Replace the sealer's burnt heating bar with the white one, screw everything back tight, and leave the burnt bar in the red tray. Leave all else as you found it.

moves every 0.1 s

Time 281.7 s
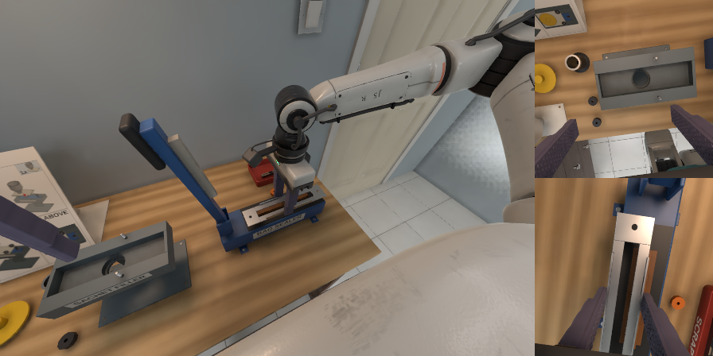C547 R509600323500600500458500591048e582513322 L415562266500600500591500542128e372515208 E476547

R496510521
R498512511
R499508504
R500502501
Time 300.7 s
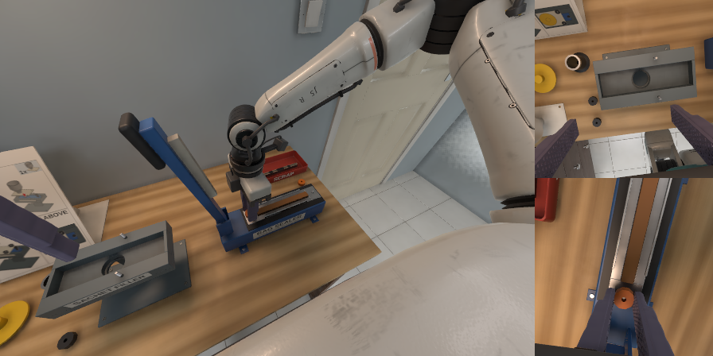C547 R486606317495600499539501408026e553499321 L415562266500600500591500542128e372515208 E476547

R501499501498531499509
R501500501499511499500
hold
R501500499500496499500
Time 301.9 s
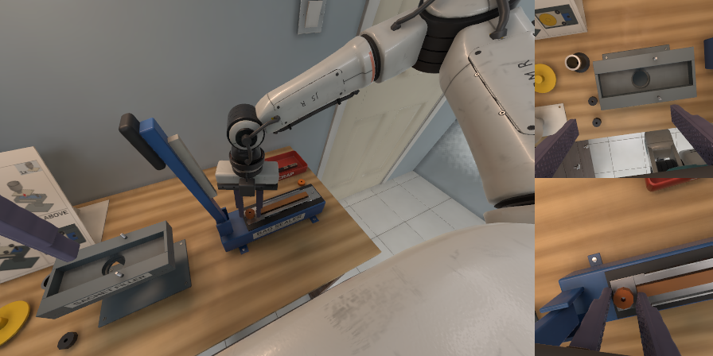C547 R487606317496600498599504514035e556505324 L415562266500600500591500542128e372515208 E476547

R500501501502446501500
R500500500502446501500
R500500500502446501500e503506502
R500500500502449501500
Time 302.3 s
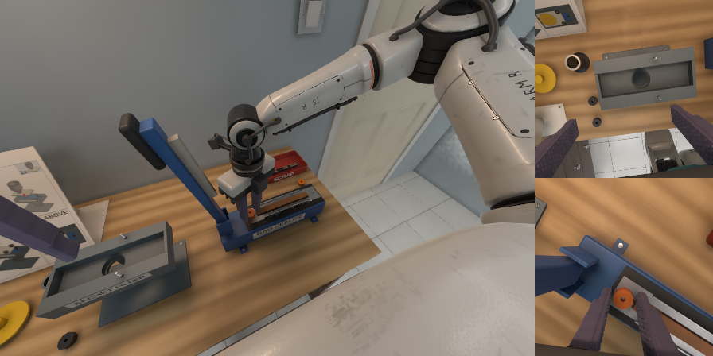C547 R487606317496600498558504582035e558509325 L415562266500600500591500542128e372515208 E476547

R500500500501468501500
hold
hold
R499500500500500500465
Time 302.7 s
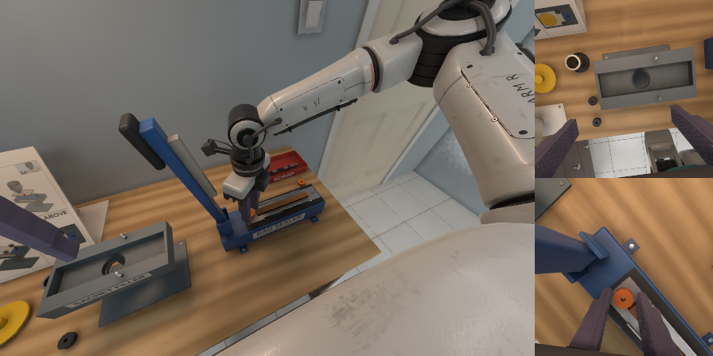C547 R487606317496600498541504591035e559511326 L415562266500600500591500542128e372515208 E476547

hold
R500500500
hold
hold
hold
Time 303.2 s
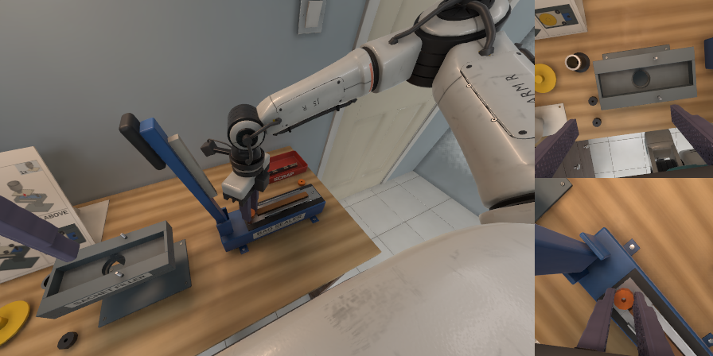C547 R486606317496600498541504591026e559511326 L415562266500600500591500542128e372515208 E476547

R501500500500504500500
R501500500499523499500
R501500500498544499500e496491497
R501500500498553499500
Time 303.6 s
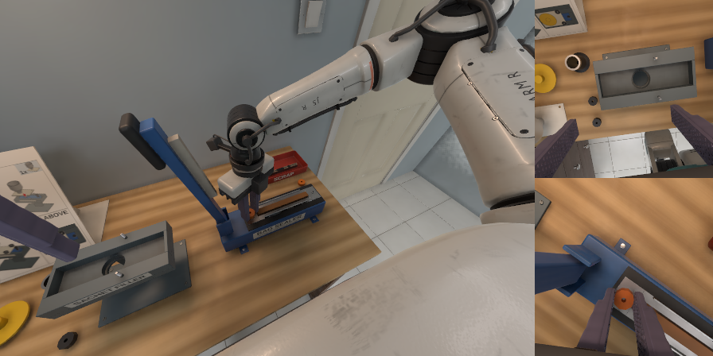C547 R486606317496600498570504572026e558509325 L415562266500600500591500542128e372515208 E476547

R501500500498554499500
R501500500497555499500
R501500500497555499500
R501500500497555499500e495489496
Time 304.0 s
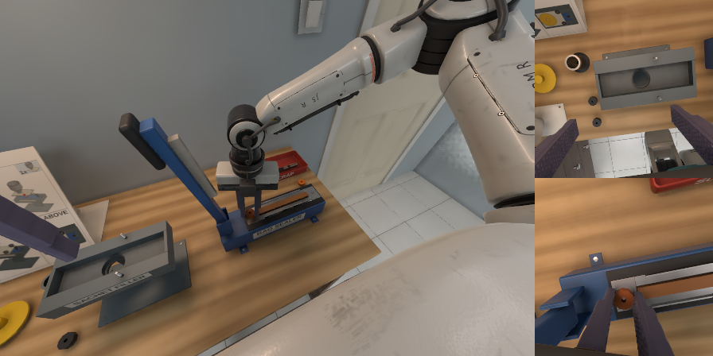C547 R486606317496600499600504497026e556505324 L415562266500600500591500542128e372515208 E476547

R500500500497555499500
R500500500497554499500
R500500500498554499500
R500500500497555498500
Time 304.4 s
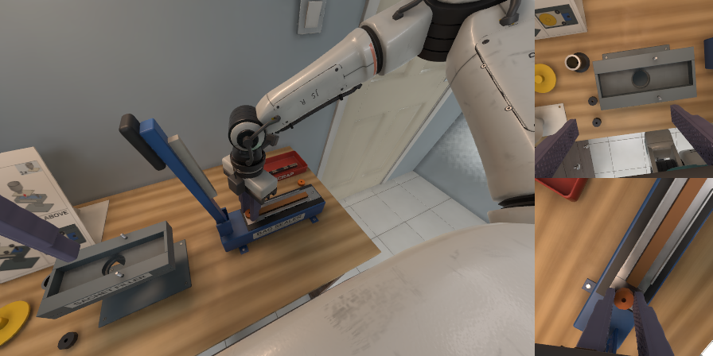C547 R486606317495600498572503431026e554501322 L415562266500600500591500542128e372515208 E476547

R500499500497551498510e490487493
R500499500498531499509
R500499500499511499500
hold
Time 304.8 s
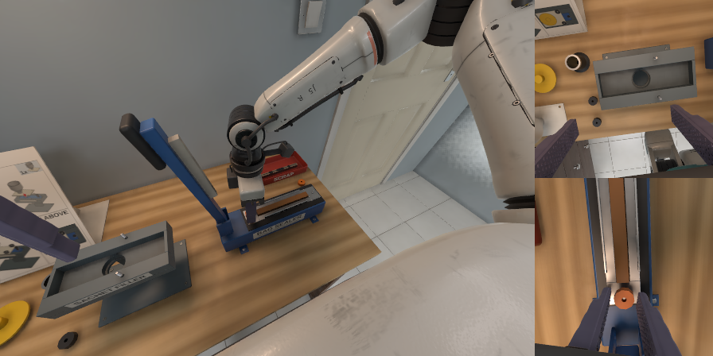C547 R486606317495600499522500402036e552497320 L415562266500600500591500542128e372515208 E476547

R500501500499496500500
R500501500501476500500
R500500500502456501500
R500500499502447501500
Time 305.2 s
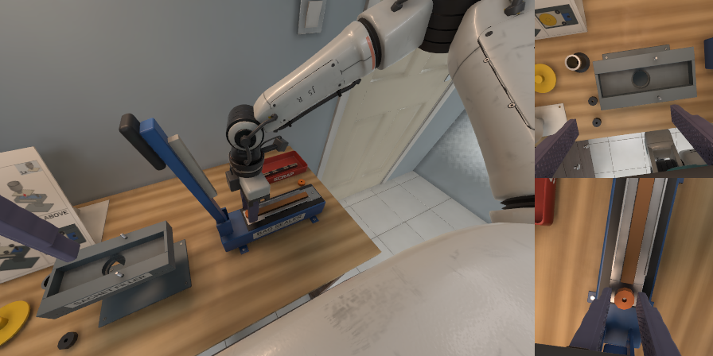C547 R486606317496600498553501415035e553499321 L415562266500600500591500542128e372515208 E476547

R501500499502446501500
R500500500502446501500
R500500501502445501500e504508503
R500500500502445501500
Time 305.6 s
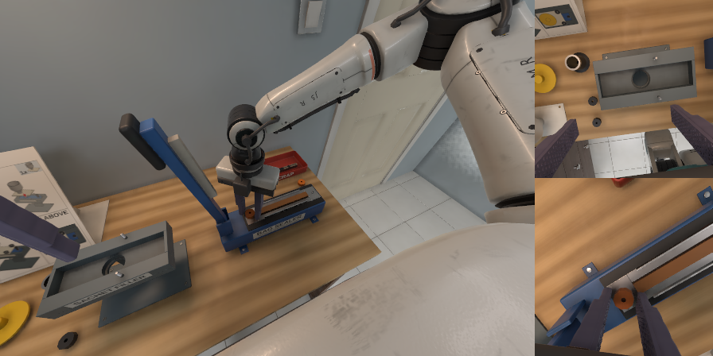C547 R487606317496600498598503482035e556504323 L415562266500600500591500542128e372515208 E476547

R500500500503446501500
R500500500503446501500
R500500500502446501500
R500500500502446501500e504508503
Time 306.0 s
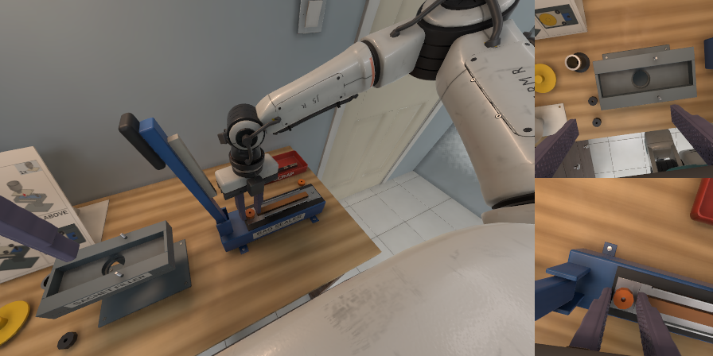C547 R486606317496600498579504561035e558509325 L415562266500600500591500542128e372515208 E476547

R500500500502449501500
R500500500501468501500
hold
R500500500500499500500
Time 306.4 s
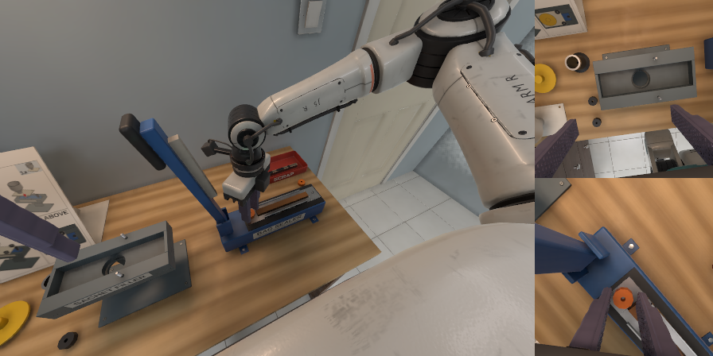C547 R487606317496600498541503591035e559511326 L415562266500600500591500542128e372515208 E476547

R499500500500500500465
hold
hold
hold
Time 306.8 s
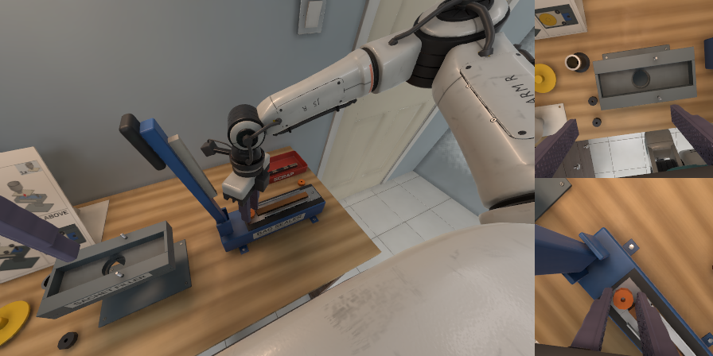C547 R486606317496600498541504591026e559511326 L415562266500600500591500542128e372515208 E476547

R501500500
hold
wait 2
R501500500499523499500e498494498
R501500500498546499500
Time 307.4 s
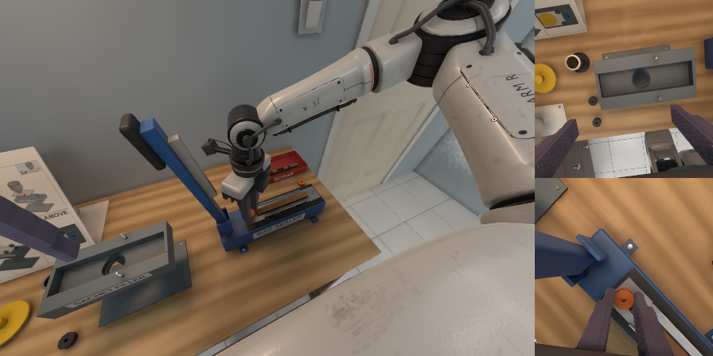C547 R486606317496600498553504584026e558510325 L415562266500600500591500542128e372515208 E476547

R501500500498554499500
R501500500497555499500
R501500500497555499500e496490497
R501500500497555499500
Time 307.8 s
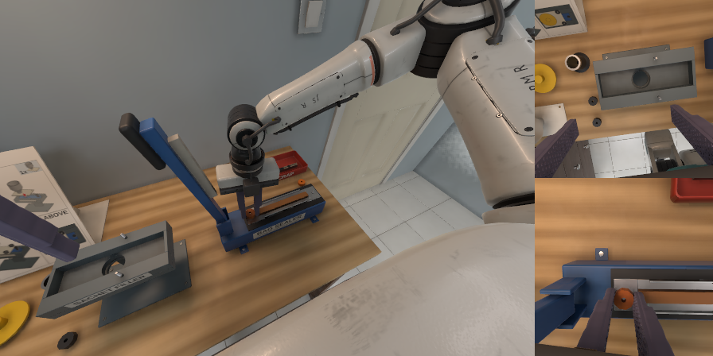C547 R486606317496600498598504518026e557506324 L415562266500600500591500542128e372515208 E476547

R501500500498555499500
R501500500498555499500
R500500500497554498500e493489495
R500500500497554498500
